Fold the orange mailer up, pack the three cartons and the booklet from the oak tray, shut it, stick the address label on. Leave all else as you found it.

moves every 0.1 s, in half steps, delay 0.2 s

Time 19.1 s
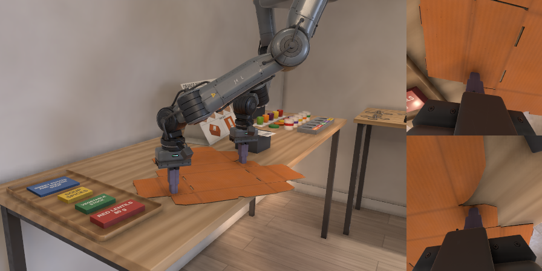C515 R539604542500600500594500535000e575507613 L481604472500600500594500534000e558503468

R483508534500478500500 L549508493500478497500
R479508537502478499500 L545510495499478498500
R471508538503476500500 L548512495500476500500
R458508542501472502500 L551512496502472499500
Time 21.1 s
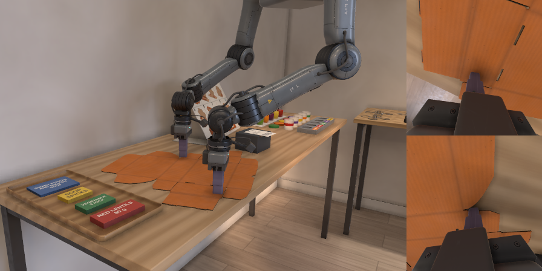C515 R481604557501600500515500599000e539507609 L513604472499600500515500599000e595509482

hold
hold
R501492502501500502524 L505484507500500497524
R503476498 L496464508
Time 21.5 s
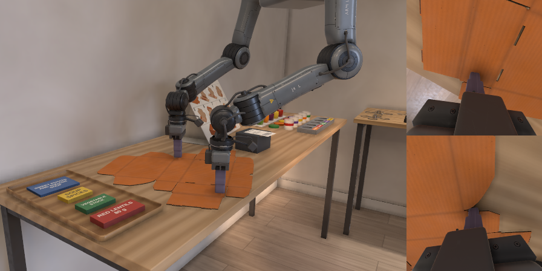C515 R478604556501600500511500599000e537507608 L514604473499600500511500599000e595509482

R505468489498502501500 L459462504504502499500
R503470483496502501500 L426476503507504500500
R506480474494504502500 L406486505509504499500
R512488465491506501500 L405494508509504499500
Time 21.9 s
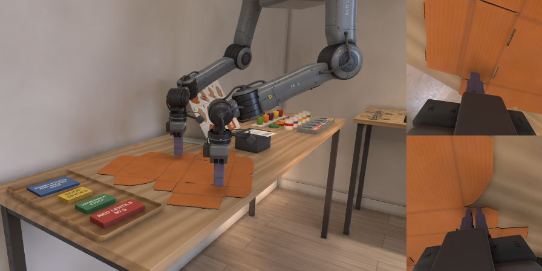C515 R479598555500600499512501599024e541508609 L506597474500600502513498599007e589509484

R517492461491506501500 L410494505509506499500
R515494465491504501500 L417496505509506499500
R511496470491504501500 L427496505507504500500
R508496473493504500500 L437496505504502499500
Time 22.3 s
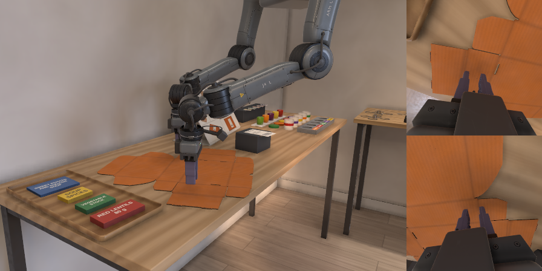C515 R482596548499600493515507599024e544508607 L488596476502600509516491598024e568507484

R508498477496504501500 L449498504504502499500
R508498480496502501500 L458498503
R507500485496502501500 L471498504503502500500
R506500488 L481500501
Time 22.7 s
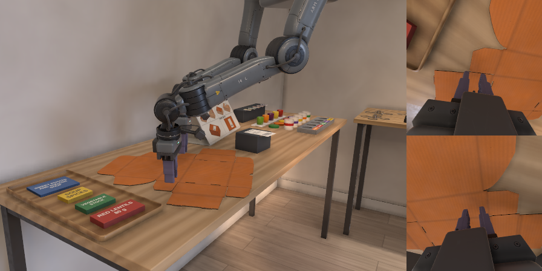C515 R483595542498599489518512598024e546509605 L475595477503599513518487597024e554503482

L490500500
R500500497
hold
hold
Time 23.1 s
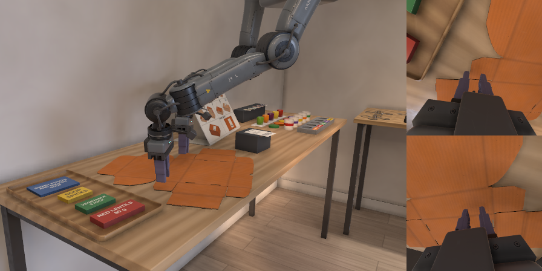C515 R484595540498599487519513597024e546509605 L472595477503599513519486597024e551502481

R500518500498500501500 L500514500
R502534499 L500528500
R500536500 L503530500
R499528498 L502524499
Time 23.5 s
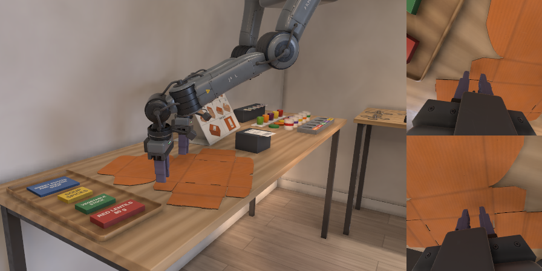C515 R484599540497599486519514597024e545508604 L472598477503599513519486597024e549501481

R500522500 L502522499
R500520500 L500516500
L500510500
hold
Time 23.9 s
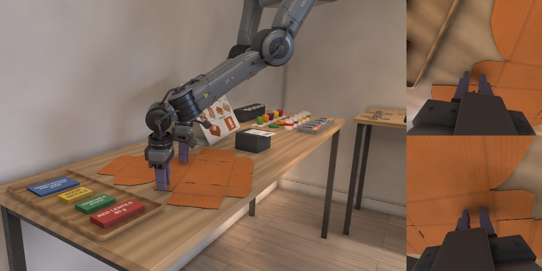C515 R484603540497599487519514597025e543508603 L472603477503599513519486597024e546499480

hold
hold
hold
hold
Le494496482
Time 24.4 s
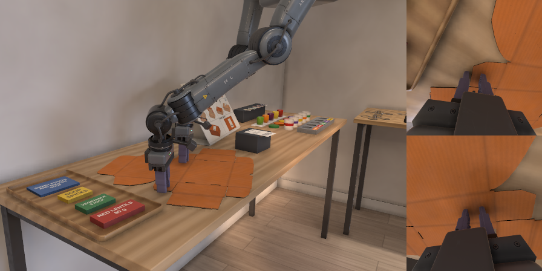C515 R484603540497599487519513597025e543508603 L472603477502599513519486597024e545499479

Le491494474
R500510500 Le491492477
L501504504
L501506504
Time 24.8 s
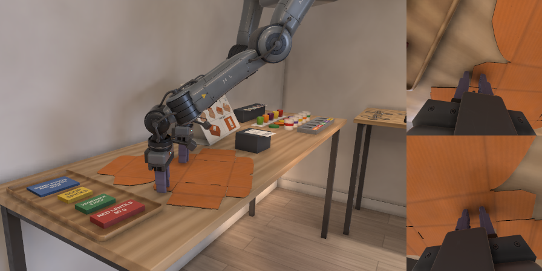C515 R484603540497599487519513597024e543508603 L472604477503599513519487597024e544498476

L501504512
L502504516
L503504522
L505502521
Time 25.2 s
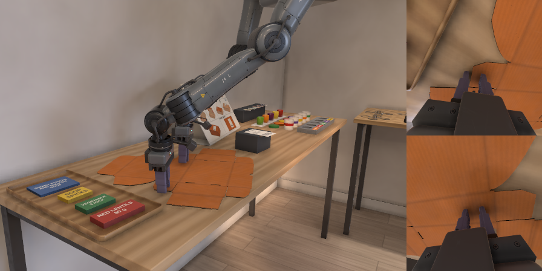C515 R484603540498599487519513597025e543508603 L472604478502599513519487597024e544498476

L503500515
L503494515
L504486517
L504480517
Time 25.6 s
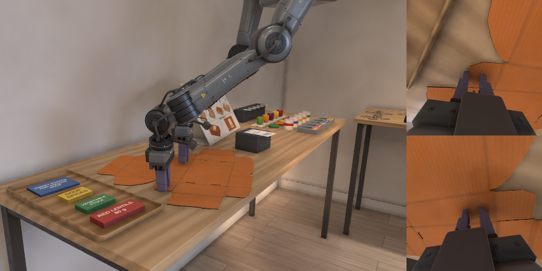C515 R484603540498599487519513597025e543508603 L472603479502599512519488597026e545499477

L505472521
L507466527
L509464533
L511466539
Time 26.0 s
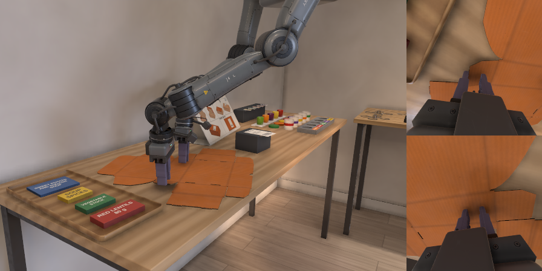C515 R484603540498599488519513597025e543508603 L472595481502599512519488597026e551501478

L512472545506500498500
L511478551
L513484557509502499500
L514492558510502497500
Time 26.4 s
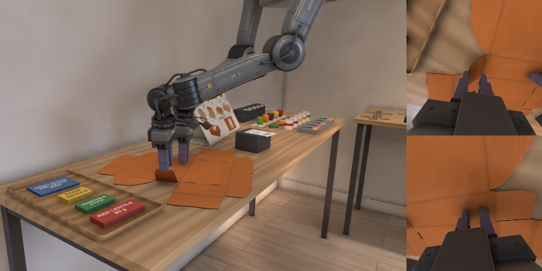C515 R484603540498599487519513597025e543508603 L474588488503599513519487597025e556504482

L514504561512500496500
L514514558512500499500e501502519
L513524557512500499500
L512532548510500497500
